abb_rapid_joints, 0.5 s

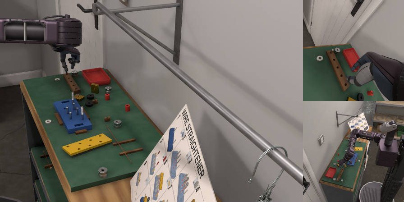R joints 87 21 -108 112 41 -65 85, 466 49 115, -1 0 -100, 93 38 -1, 8, tips 13 25 105, 13 54 105, 6 37 62, -8 34 55, -18 34 49. Torso joints 674. Base. Camera -46 -1505 841, 44 76 -47, 87 -48 3
MoveAbsJ [86.7,21.1,-108.4,112.3,41.0,-65.4,85.2], vmax, fine, tool0;
g_MoveTo 8.3;
Set_thumb [13.0,24.5,104.5];
Set_index [13.0,54.0,105.1];
Set_middle [5.5,36.9,61.7];
Set_ring [-8.3,34.2,55.1];
Set_little [-18.5,33.9,49.0];
Set_torso [674.4];
Set_base [0.0,0.0,0.0];

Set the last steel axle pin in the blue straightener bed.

MoveAbsJ [83.3,3.0,-107.8,89.9,44.2,-60.1,80.1], vmax, fine, tool0;
Set_thumb [13.0,24.6,104.5];
Set_index [12.5,54.2,105.0];
Set_middle [5.5,36.9,62.3];
Set_ring [-8.3,34.2,55.3];
Set_little [-18.3,33.9,49.0];
Set_base [0.1,0.0,0.0];
